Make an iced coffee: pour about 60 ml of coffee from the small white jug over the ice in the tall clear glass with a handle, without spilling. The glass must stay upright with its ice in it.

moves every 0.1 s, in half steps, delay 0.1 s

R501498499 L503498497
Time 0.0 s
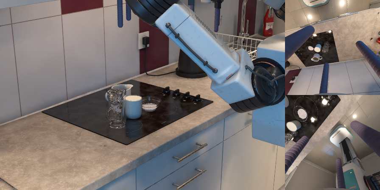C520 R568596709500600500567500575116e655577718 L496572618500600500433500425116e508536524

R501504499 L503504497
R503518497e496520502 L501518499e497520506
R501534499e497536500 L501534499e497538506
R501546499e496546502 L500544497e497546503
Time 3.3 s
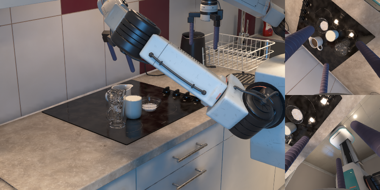C520 R568613708500600500567500575116e655595718 L490619676523589539517536408116e497566554

L477524577512468487500
L477522577512468487500e497530550
L478522576512468487500
L477524574514468485500
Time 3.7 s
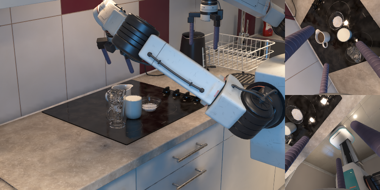C520 R568613709500600500567500575116e655595718 L485625693522583551542539418116e497571565

L477524574514470485500
L477528571512470487500
L481534567511470488500
L488542560511474488500
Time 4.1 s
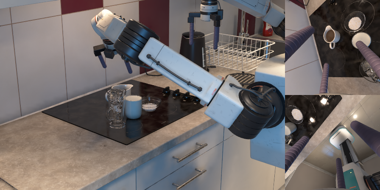C520 R568613709500600500567500575116e655595718 L480631710518576563564540434116e498577576

L493552554510476490500e503546544
L496556545508480491500
L501554534507484493500
L501544523506488497500
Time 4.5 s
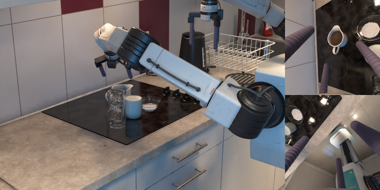C520 R569613709500600500567500575116e655595718 L478643723512571570577537449116e499585585

L503534514504492498500
L502520507503494497500
hold
hold
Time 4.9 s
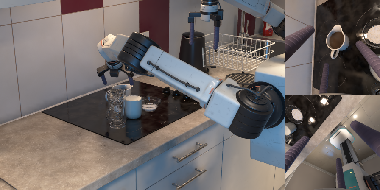C520 R569613709500600500567500575116e655595718 L478651727509568572582536455116e500588588

L500498497
hold
hold
L501498496
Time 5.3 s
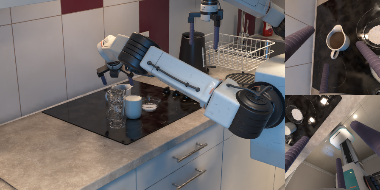C520 R569613709500600500567500575116e655595718 L477652728509568572582536456116e500589588

hold
L501496493
L503496491
L501496493
hold
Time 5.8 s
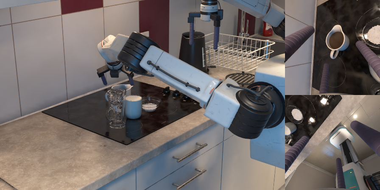C520 R569613709500600500567500575116e655595718 L478651727509568572582536456116e500588588

hold
L502508510
L505522524
L508538538
L508544546
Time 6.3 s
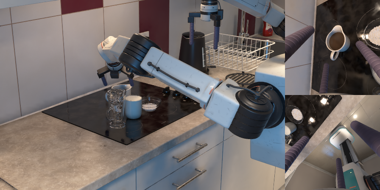C520 R569613708500600500567500575116e655595718 L478654730509569572582536455116e501591591

L510546548
L507542545
L505536538
L505530530
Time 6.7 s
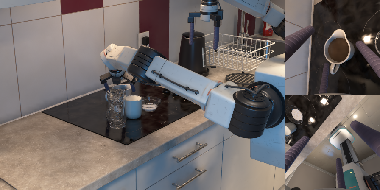C520 R568613709500600500567500575116e655595718 L479666742509569572582536455116e510607606

L505518518
L504510507501498501473
L503504500
L503500497
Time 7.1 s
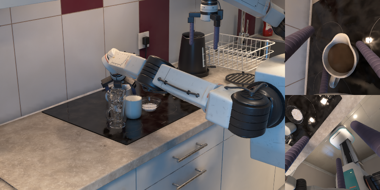C520 R569613709500600500567500575116e655595718 L480670747509568572582536456116e514612610

hold
hold
hold
hold
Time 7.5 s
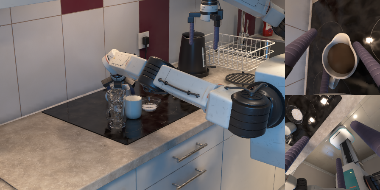C520 R568613709500600500567500575116e655595718 L480670747509568572582536456101e515613611

L500486494
L498474490501502501500
L491458480
L482450469500504500500
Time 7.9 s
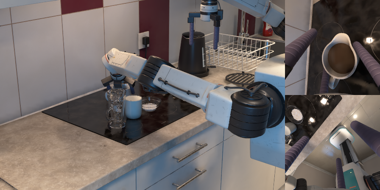C520 R568613709500600500567500575116e655595718 L480669747509568573582537456101e514612610

L472442457500506500500
L465440450500508500500
L456442442500508500500
L453448436500510500500
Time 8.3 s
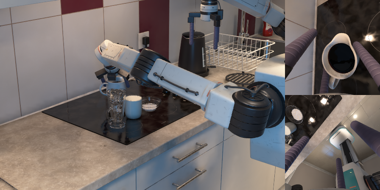C520 R568613709500600500567500575116e655595718 L474657740512568572580537452101e508604604

L450448434500512500500e472502471
L451452429500512500500
L454458426500510500500
L461462422500512500500
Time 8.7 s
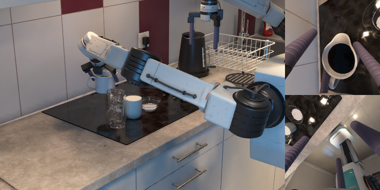C520 R568613709500600500567500575116e655595718 L463647726517568571576537446101e500600594

L464468416500512500500
L468474412500512500500
L476480409500514500500
L485484406500514500500e467500436
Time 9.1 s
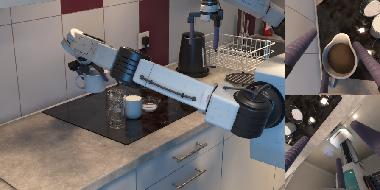C520 R568613709500600500567500575116e655595718 L454640707524568569570537439101e491595576

L494488404500512500500
L503488407499512499500
R503498497 L510490419499510499500
L515494434499508501500
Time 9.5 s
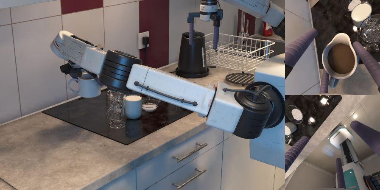C520 R568613708500600500567500575116e655595718 L453639689530568567565537434101e486594561

L517498450499506501500
L515496464500504500500
L509496481
L504496493
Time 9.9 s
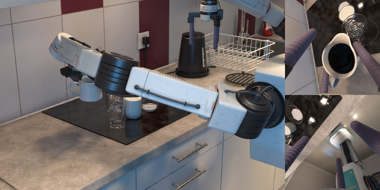C520 R568613708500600500567500575116e655595718 L456639677532568566562537431101e484592549

hold
hold
hold
hold
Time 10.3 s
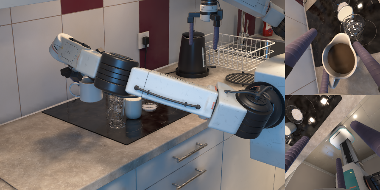C520 R568613709500600500567500575116e655595718 L456639677533568566562537431101e484592549

L503494497
L503494500
L503494500
hold
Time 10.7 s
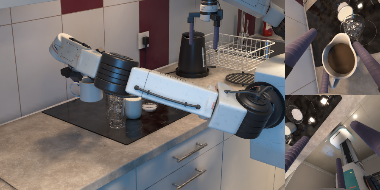C520 R568613708500600500567500575116e655595718 L456639677533568566562537431101e484592549

hold
L504494496496500504500
L508494497493500510500e505492510
L514492500493500516500
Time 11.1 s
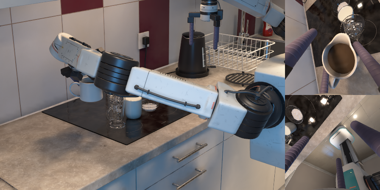C520 R568613708500600500567500575116e655595718 L456639678532569565562537431101e485591550

L517494500494500521500
L520492499492500529500
L521494501491500533500
L521494501491500533500
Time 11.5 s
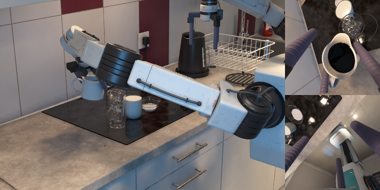C520 R568613708500600500567500575116e655595718 L460638678517578560554543428101e488582549

L517498500492500531500
L513500498492500526500
L508500497495500520500
L504500498496500516500e507488513
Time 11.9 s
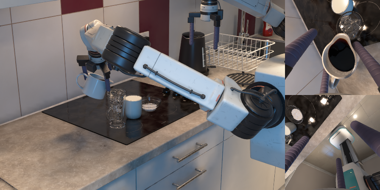C520 R568613709500600500567500575116e655595718 L463639679502583556545549425101e492574549

L503500497498500511500
L503498497496500507500
L503496497497500506500
L503494497499500504500
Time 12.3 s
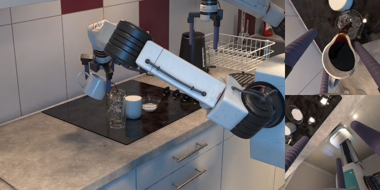C520 R568613709500600500567500575116e655595718 L463640679494584553541551424101e493572550

L503496497499500504500
hold
L501494496499500504500
L501494496
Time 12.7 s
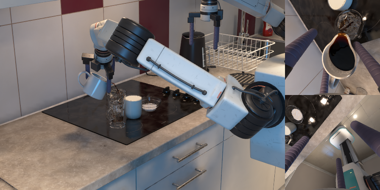C520 R568613709500600500567500575116e655595718 L464640679492585553540551424101e494571551

L503494497499500504500
L503496497499500504500
L503496497499500504500
L503496497499500504500
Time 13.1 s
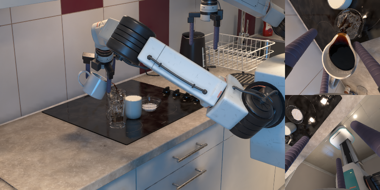C520 R568613709500600500567500575116e655595718 L464640679490585552538551423101e495569551

hold
L501496496499500504500
hold
L501494496499500504500
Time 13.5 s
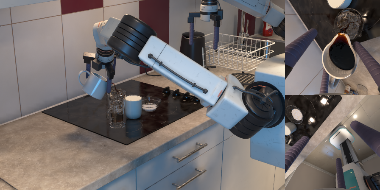C520 R568613709500600500567500575116e655595718 L464640679488585551537552423101e495568552

L501494496500500506500
hold
L503496497499500504500
hold
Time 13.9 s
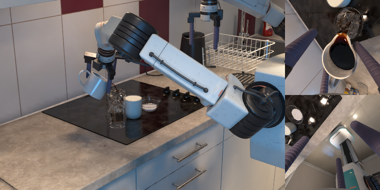C520 R568613709500600500567500575116e655595718 L464640679486585551536553423101e496567552

L501496499499500504500
hold
L503494497499498504500
hold
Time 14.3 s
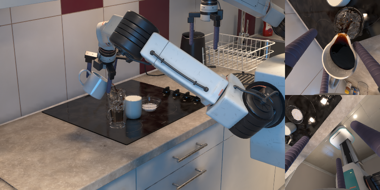C520 R568613709500600500567500575116e655595718 L464640679484585551535553422101e497567552

hold
L501492496501502496500
L498488496504502490500
L494488495504500484500
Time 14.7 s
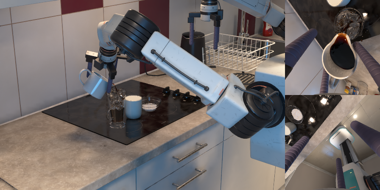C520 R569613709500600500567500575116e655595718 L464639679485585551535552422101e497566552

L496486496506500479500
L498482496508500471500
L497482494508500469500e472552495
L491486495509500467500e473554499
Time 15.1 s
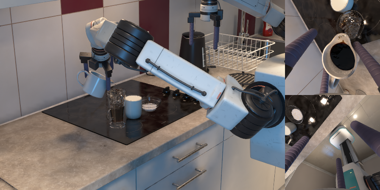C520 R568613709500600500567500575116e655595718 L463637679499584555544549425101e493573550

L487494493509500467500
L484498493509500470500
L483502492509500473500
L484504493506500476500
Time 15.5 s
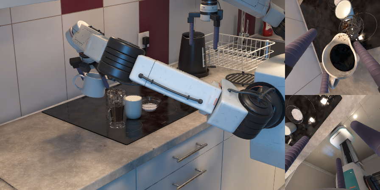C520 R568613709500600500567500575116e655595718 L460636678520577560556542428101e487583549

L486506492505498480500
L490506493504498487500
L493502496503500491500
L500498497501500496500
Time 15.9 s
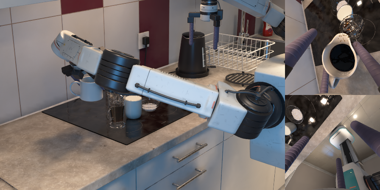C520 R568613709500600500567500575116e655595718 L456638677531570564562536431101e485590549

L503496497
hold
hold
hold
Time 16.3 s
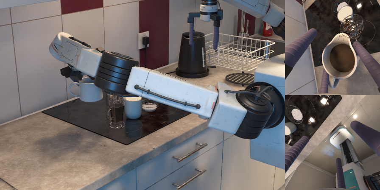C520 R568613708500600500567500575116e655595718 L456638677533569565563535431101e485591550

hold
hold
hold
hold
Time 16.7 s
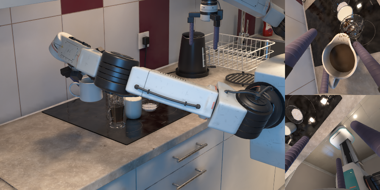C520 R568613709500600500567500575116e655595718 L456639677533569565563535431101e485591550

hold
hold
hold
hold
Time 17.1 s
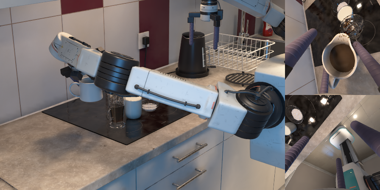C520 R568613708500600500567500575116e655595718 L456639677533569565563535431101e485591550

hold
hold
hold
hold
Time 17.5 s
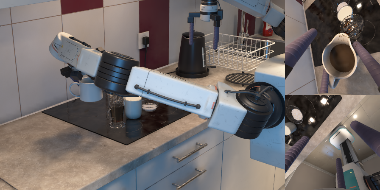C520 R568613708500600500567500575116e655595718 L456639677533569565563535431101e485591550

L496496510
L492496526499498499500
L490498543499494499500
L490498554500492500500
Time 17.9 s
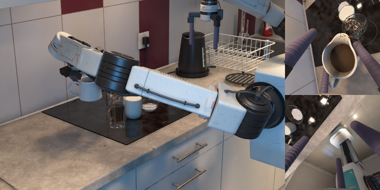C520 R568613708500600500567500575116e655595718 L455639680533569564564534431101e485592554

L493500568501492501500
L498500581501490501500
L508504587499488501500e534528595
L517506587499486501500
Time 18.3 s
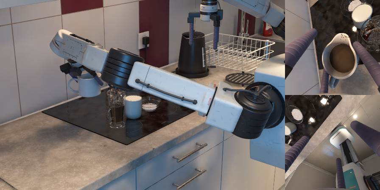C520 R568613708500600500567500575116e655595718 L452640695529569566567534435101e489594570

L526510583501486501500
L533514578501486501500
L538518574500486500500
L542524570500488500500
